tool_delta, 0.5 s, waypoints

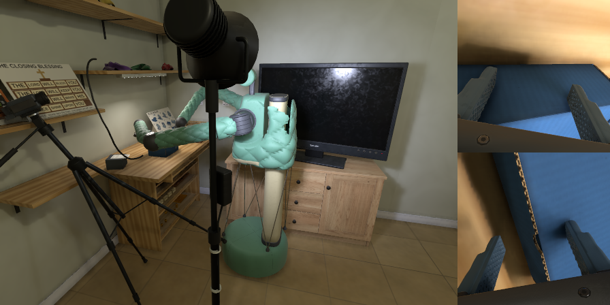R -458 581 1910, -41 90 12, -87 -43 24, 66. L -629 597 1933, 30 91 30, 24 -38 89, 78. Base. Camera 1458, 0 32 95, 100 0 0

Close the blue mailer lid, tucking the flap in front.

R499519460514500500499 L501500500500500500500 B500500500
